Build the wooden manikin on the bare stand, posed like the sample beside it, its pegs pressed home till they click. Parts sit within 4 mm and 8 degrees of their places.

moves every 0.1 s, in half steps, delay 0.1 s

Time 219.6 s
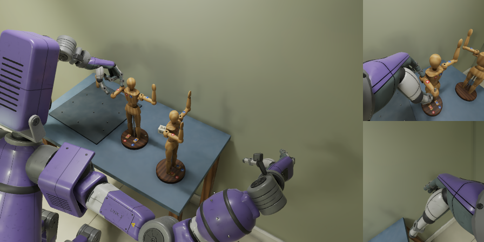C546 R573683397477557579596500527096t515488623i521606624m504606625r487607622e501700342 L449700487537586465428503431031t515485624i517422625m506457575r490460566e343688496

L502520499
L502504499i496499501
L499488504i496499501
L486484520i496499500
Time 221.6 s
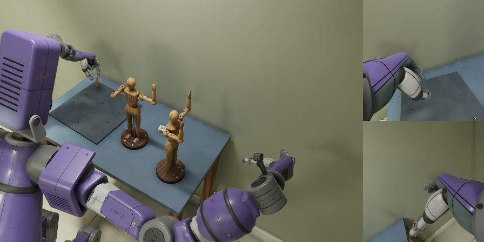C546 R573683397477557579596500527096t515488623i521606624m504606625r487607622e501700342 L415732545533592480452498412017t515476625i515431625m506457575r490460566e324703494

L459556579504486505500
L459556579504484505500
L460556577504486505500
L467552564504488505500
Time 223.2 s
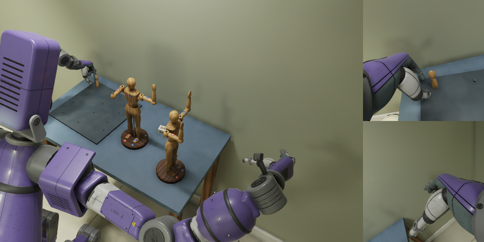C546 R573683397477557579596500527096t515488623i521606624m504606625r487607622e501700342 L405762571529595490468500405017t515475625i515431625m506457575r490460566e334714496

L526514489502500499500i500505500
L515508495t500495500i500506500
Lt500495500i500506500
Lt500495500i501506500
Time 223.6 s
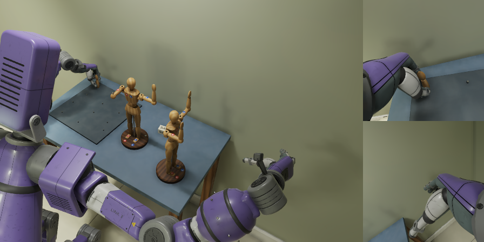C546 R573683397477557579596500527096t515488623i521606624m504606625r487607622e501700342 L410764570529595490468500405007t515469625i515438626m506457575r490460566e336716496

L500500500t500499500i501503500
Lt500494498i501506498m500500499r500500499
Lt501489496i502511496m500500497r500500497
Lt501485495i502514495
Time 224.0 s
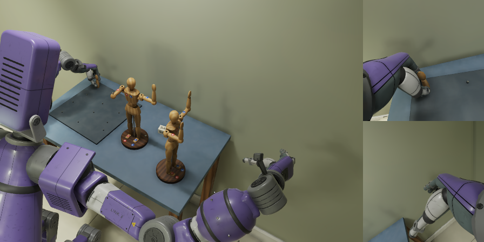C546 R573683397477557579596500527096t515488623i521606624m504606625r487607622e501700342 L410764570529595490468500405004t515468625i516440626m507457574r490460565e336716496

Lm500500497r500500497
L500496500t501485495i502514495m500500497r500500497
L500476500m500500497
L501450497m500500497r500500497
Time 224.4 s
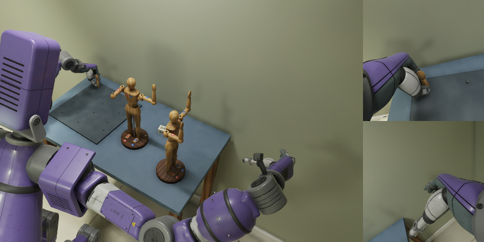C546 R573683397477557579596500527096t515488623i521606624m504606625r487607622e501700342 L410763569529595490468500405003t515466624i516441625m507456570r490460561e336716496

L506428485
L511418471m500500497r500499497
L521418449e479454501
L529424431m500500497r500499498
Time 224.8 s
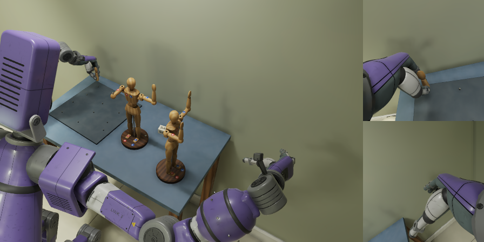C546 R573683397477557579596500527096t515488623i521606624m504606625r487607622e501700342 L412748565529595491468501405003t515466624i516441626m507456567r490459558e334710496

L531428422498498501500
L531430422m500499497r500499499
L533428421
L533430423
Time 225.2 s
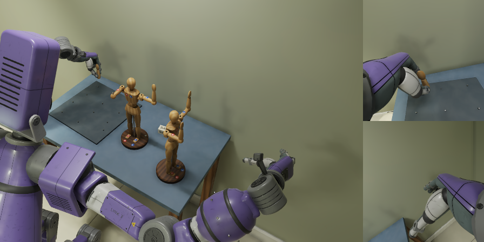C546 R573683397477557579596500527096t515488623i521606624m504606625r487607622e501700342 L418733549529595491469500405003t516466624i516441626m507456564r490458557e330702496

L534430421
L533432421500500500500e516458499
L534434419e520454497
L535438416e524454496
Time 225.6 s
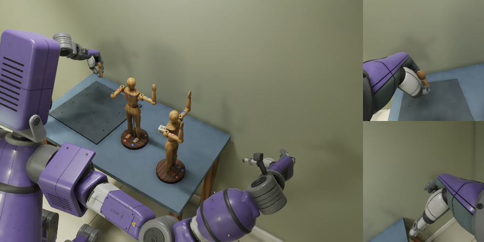C546 R573683397477557579596500527096t515488623i521606624m504606625r487607622e501700342 L425718533530595491469501405004t516466624i516441626m507455563r490458556e332694496

L538444411498498501500
L537446409
L537452409
L538454407
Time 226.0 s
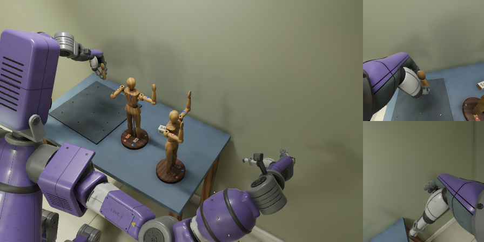C546 R573683397477557579596500527096t515488623i521606624m504606625r487607622e501700342 L435705511530595491470500404004t516466624i516441626m507455563r490458556e340683494

L538458407
L538460407500498500500e553452482
L540462406e554450478
L539464409e555454475
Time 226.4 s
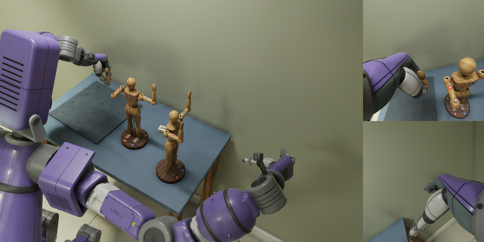C546 R573683397477557579596500527096t515488623i521606624m504606625r487607622e501700342 L442697494530595492471501404004t516466624i516441626m507455563r490458556e349676492

L531468424
L520478447
L510488473
Lt502486496r500499499
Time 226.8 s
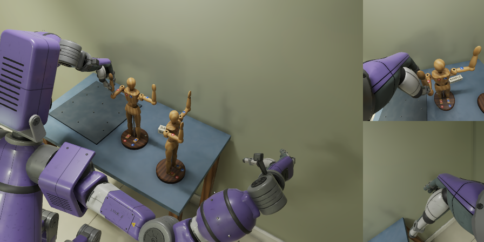C546 R573683397477557579596500527096t515488623i521606624m504606625r487607622e501700342 L448692480530595492471501404004t516466624i516441626m507455563r490458556e359668488

L500500500
hold
hold
L500502500502498499500
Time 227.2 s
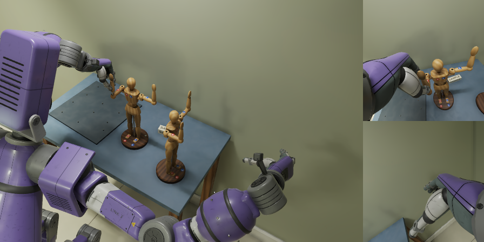C546 R573683397477557579596500527096t515488623i521606624m504606625r487607622e501700342 L448691479530595491471500404004t516466624i516441625m507455563r490457556e359668487

L500504500504496499500
L500508500504496499500
L500514500
L500518500
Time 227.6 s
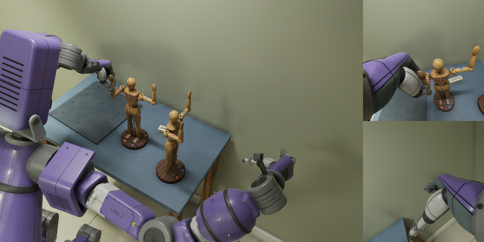C546 R573683397477557579596500527096t515488623i521606624m504606625r487607622e501700342 L448693479530595494473503404004t516466624i516441625m507455563r490457556e360668487

L500518500
L500512500
hold
hold
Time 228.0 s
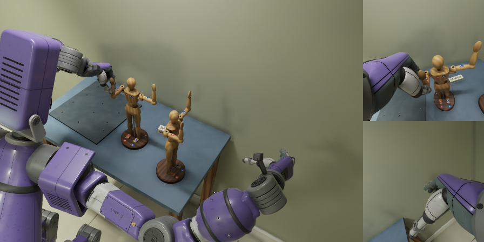C546 R573683397477557579596500527096t515488623i521606624m504606625r487607622e501700342 L448696479530595494473502404004t516466624i516441625m507455563r490457556e360669488

L500500500500502500500
Lt500489497i501511497
L500504500500502500500t500496499i500504499
L500506500t500501500i500499500
L500508500t500501500
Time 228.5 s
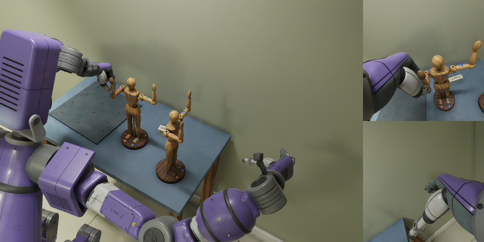C546 R573683397477557579596500527096t515488623i521606624m504606625r487607622e501700342 L448696479530595494472503404004t516467625i515440626m507455563r490457556e359670488

L500510500t500502500i500498500
Lt500502500i500498500
Lt500506500i500494500m500500502r500501502
Lt500506500i500493500r500501505
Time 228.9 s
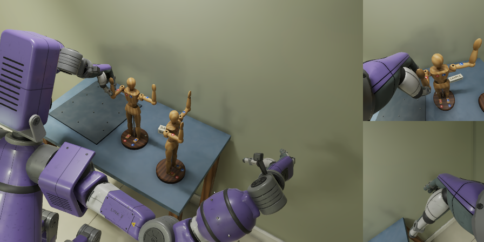C546 R573683397477557579596500527096t515488623i521606624m504606625r487607622e501700342 L448697480530595494472502404008t516469625i516438626m507455563r490457556e359670489

Lt499505500m500501507r500501505
Li499498500m500500506r500501505
Lm499500506r500501505
L500496500t500501500i500499500m499500505r500501504
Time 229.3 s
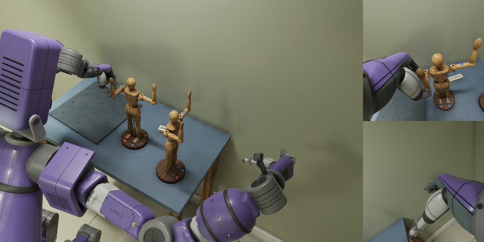C546 R573683397477557579596500527096t515488623i521606624m504606625r487607622e501700342 L448697479530595494472502404017t515475625i515431626m507456569r490458562e359670489

L499480498498502494500t500507500i500494500m500501504r500501503
L496460495496504489500t500508500i500492500m500500502r500501502
L493440492493506485500m500500501
L490428491490508482500e472486497
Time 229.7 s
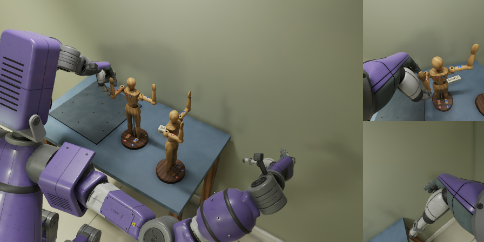C546 R573683397477557579596500527096t515488623i521606624m504606625r487607622e501700342 L448691479535593491470502405026t515481625i515425626m506456574r490460566e357669489

L490434489489510479500
L489454487490510476500t500501500
L489474487487510475500
L489494487487510475500
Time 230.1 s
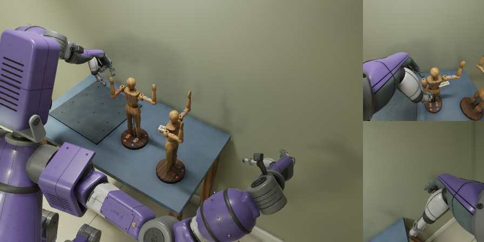C546 R573683397477557579596500527096t515488623i521606624m504606625r487607622e501700342 L446679476549585482464501407029t515483625i515423626m506457574r490460566e350670490

L490502491491508480500
L493506492493506485500
L498506494
L500506500
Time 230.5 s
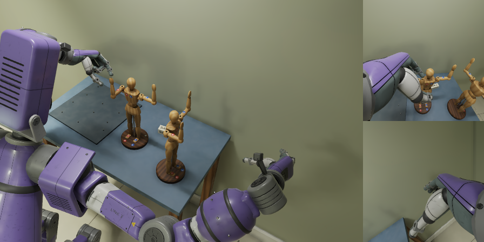C546 R573683397477557579596500527096t515488623i521606624m504606625r487607622e501700342 L445679473558577474459500409029t515484625i515423626m506457574r490460566e345676492

L500504500
L500506500
L500510500
L501514502
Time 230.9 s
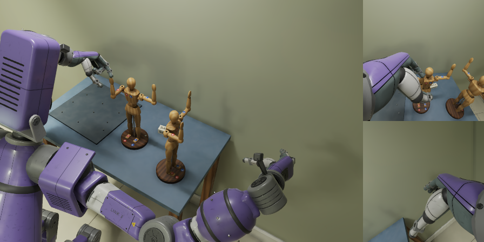C546 R573683397477557579596500527096t515488623i521606624m504606625r487607622e501700342 L445680473558577474459500409029t515484625i515423626m506457574r490460566e345677493

L498516501
L498522501
L500526500
L501530502497500503500i498499500
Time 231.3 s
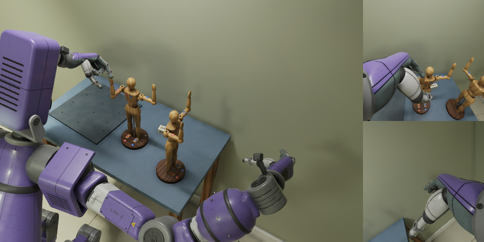C546 R573683397477557579596500527096t515488623i521606624m504606625r487607622e501700342 L444681473560576474459502409029t515484625i517424626m506457574r490460566e344678493

Li497498500
L503526501
Li496498500
hold
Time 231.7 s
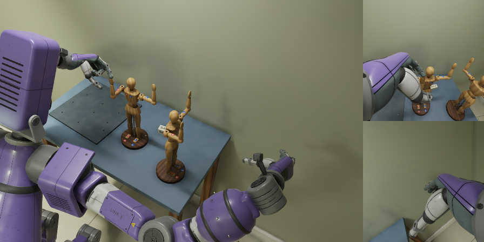C546 R573683397477557579596500527096t515488623i521606624m504606625r487607622e501700342 L444682473561575475459503409029t515484625i518423625m506457574r490460566e343679493

L503522501i495498500
L503504501
L503484501t500503500i494495500
L501474502496502506500t500509500i493488499
L495472504499504503500t500513500i496484499e498484494
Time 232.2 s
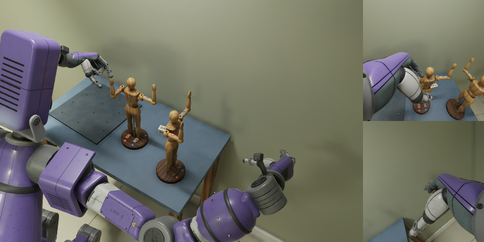C546 R573683397477557579596500527096t515488623i521606624m504606625r487607622e501700342 L444679474559576473459500409035t515487625i513417625m506457574r490460566e345677493

L485494511501510502500i501491500e481502500
L474518524501516504500i503498501
L462542536502524506500
L455552543504528507500
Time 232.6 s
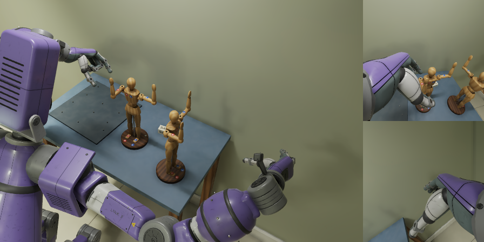C546 R573683397477557579596500527096t515488623i521606624m504606625r487607622e501700342 L439682478553578468448500414049t515497625i515409626m506457574r490460566e338682494

L460546537504524505500
L472532524503518503500
L485518511
hold
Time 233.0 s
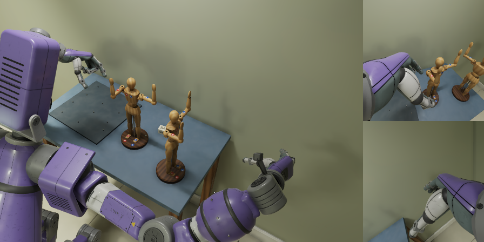C546 R573683397477557579596500527096t515488623i521606624m504606625r487607622e501700342 L432689483546580463437500422049t515497625i515409626m506457574r490460566e331691495

L500500500
hold
hold
hold
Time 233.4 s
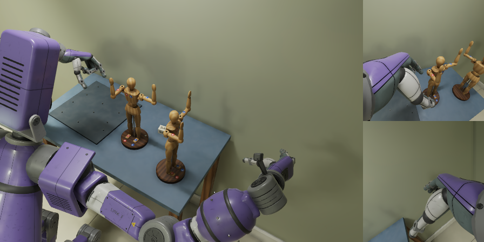C546 R573683397477557579596500527096t515488623i521606624m504606625r487607622e501700342 L432689483546581463437500422049t515497625i515409626m506457574r490460566e331691495

hold
hold
hold
hold
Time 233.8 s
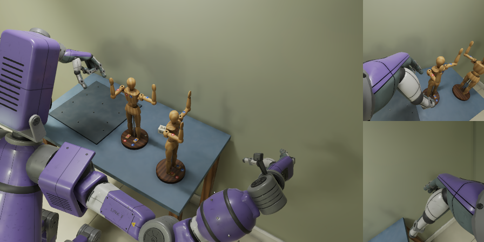C546 R573683397477557579596500527096t515488623i521606624m504606625r487607622e501700342 L432689483546581463437500422049t515497625i515409626m506457574r490460566e331691495

done
